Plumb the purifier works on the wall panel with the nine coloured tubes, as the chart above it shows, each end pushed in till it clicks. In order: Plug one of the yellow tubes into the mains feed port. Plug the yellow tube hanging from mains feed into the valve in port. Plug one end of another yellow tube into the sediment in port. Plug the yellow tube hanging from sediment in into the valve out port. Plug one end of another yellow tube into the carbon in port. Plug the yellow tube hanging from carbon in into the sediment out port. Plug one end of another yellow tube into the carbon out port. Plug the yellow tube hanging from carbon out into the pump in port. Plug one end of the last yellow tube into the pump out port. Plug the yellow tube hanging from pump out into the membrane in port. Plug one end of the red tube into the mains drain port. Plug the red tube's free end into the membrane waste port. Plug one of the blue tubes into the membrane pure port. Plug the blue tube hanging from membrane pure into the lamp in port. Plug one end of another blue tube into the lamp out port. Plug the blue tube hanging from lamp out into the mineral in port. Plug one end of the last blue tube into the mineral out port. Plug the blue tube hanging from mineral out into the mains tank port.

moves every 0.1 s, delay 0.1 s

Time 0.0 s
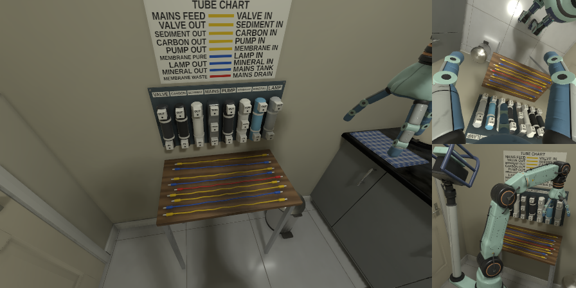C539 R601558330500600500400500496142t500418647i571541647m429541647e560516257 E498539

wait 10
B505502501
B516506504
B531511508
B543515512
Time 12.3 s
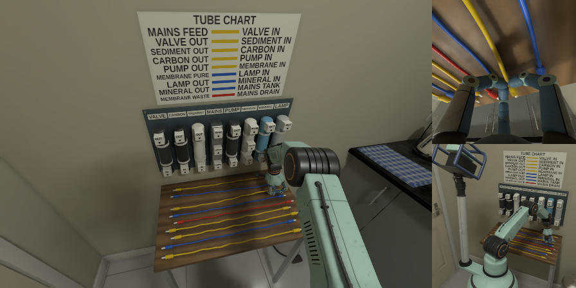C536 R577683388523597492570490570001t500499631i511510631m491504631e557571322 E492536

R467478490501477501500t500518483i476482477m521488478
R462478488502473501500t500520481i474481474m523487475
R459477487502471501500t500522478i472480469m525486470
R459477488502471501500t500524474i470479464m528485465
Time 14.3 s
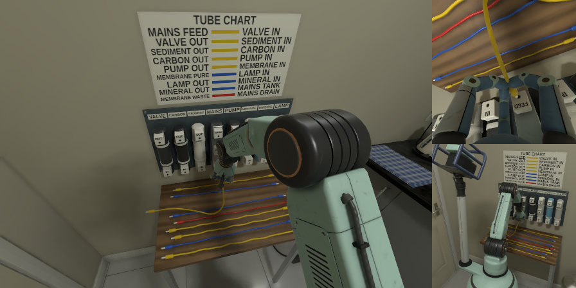C536 R507649381495596529426477563000t500500631i510511631m492505631e534538296 E492536

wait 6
Rt500525472
hold
hold
R500500500500499500500
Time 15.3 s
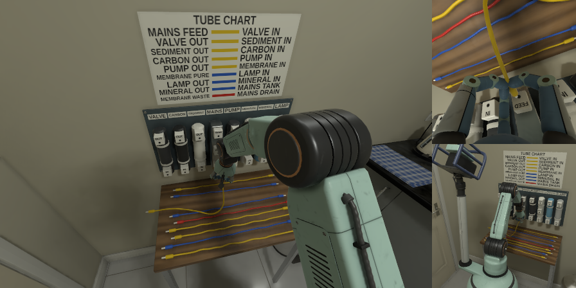C536 R507649381495596529426477563000t500500631i510511631m492505631e534538296 E492536

hold
hold
hold
hold
R499501505497499499500
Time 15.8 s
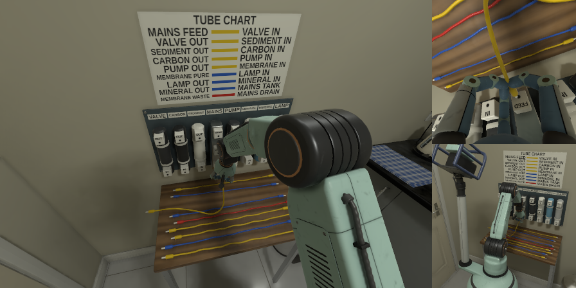C536 R507649381494596529426477563000t500500631i510511631m492505631e534538296 E492536

R498502509495497499500
R498503510
R498501508
R498500507
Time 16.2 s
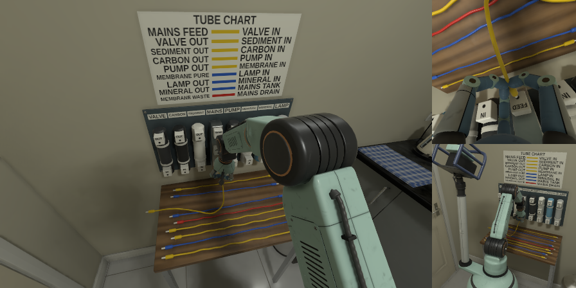C536 R506649385495597524424480562000t500500631i510511631m492505631e533541300 E492536

R498500507
R499500508
R498499510
R497500514
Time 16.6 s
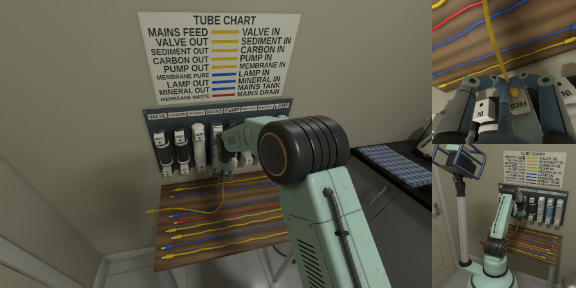C536 R506649388495597524424481562000t500500631i510510631m492505631e533543302 E492536

R497500516
R497499519
R496500520
R496500519
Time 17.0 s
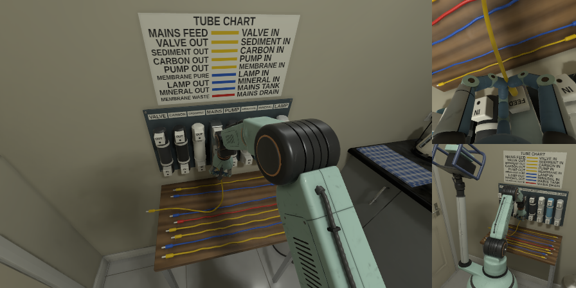C536 R505649391495597524424481561000t500497631i510508631m492502631e532546306 E492536

R497501517
R499501510
R501501502
R501501498
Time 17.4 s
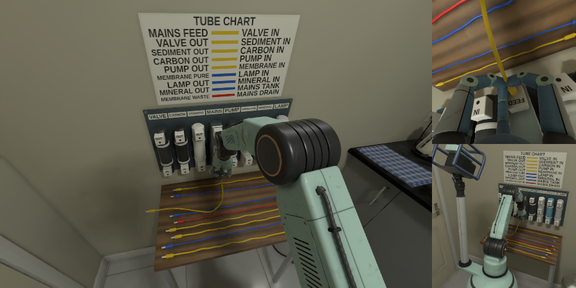C536 R505649390494597525424480561000t500497631i510508631m492502631e533544303 E492536

R502501496
hold
R501500498t500525475i471479464m527485465
Rt500526471i469478459m529484460
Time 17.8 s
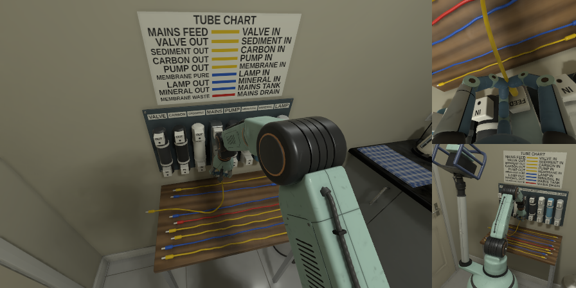C536 R506649388494597525424480561000t500500631i510510631m492504631e533543302 E492536

hold
R500500500t500526471
hold
hold
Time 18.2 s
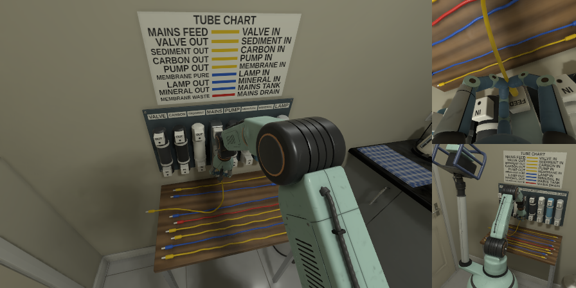C536 R506649389495597524424480562000t500500631i510510632m492504631e533544302 E492536

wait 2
R500500499t500524474i470479462m528484463
R500500498t500510487i480485480m517490480
R500500497t500489498i499496496m499501496
Rt500480501i508500501m490506501
Rt500479501i509502502m489508502
Rt500484502i510501502m488509504
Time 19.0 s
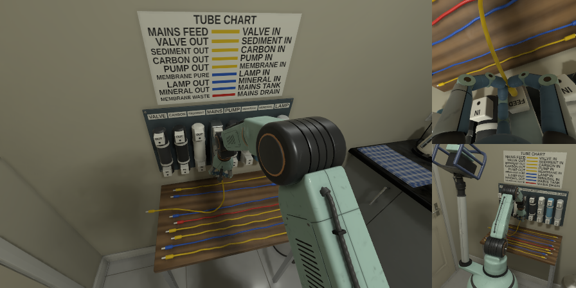C536 R505649388495597524424480562013t500486631i513510631m488506630e533543302 E492536

Rt500496500i505501501
Rt500501500i501500500m499501501
Ri499500500
R500500500i498500500m502500500
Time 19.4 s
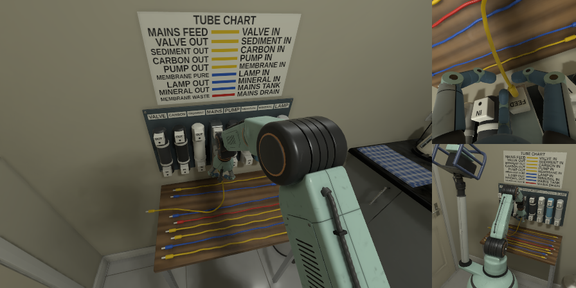C536 R506649388495597524424480562029t500478632i520511633m480511633e533543302 E492536

R500500499m502500500
R501498497t500501500
R501495494m502500500
R501489491m501500500
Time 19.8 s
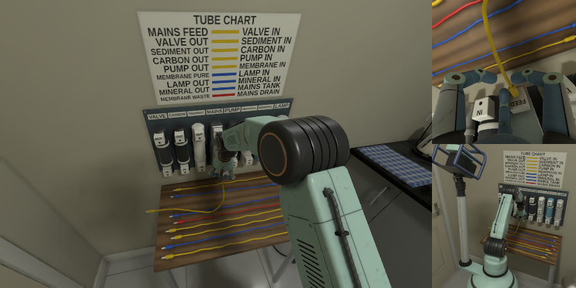C536 R506648386495597524424480562026t500479632i518511633m482511633e533542301 E492536

R498483487
R493477482
R483475479500498500500
R469478477500495500500
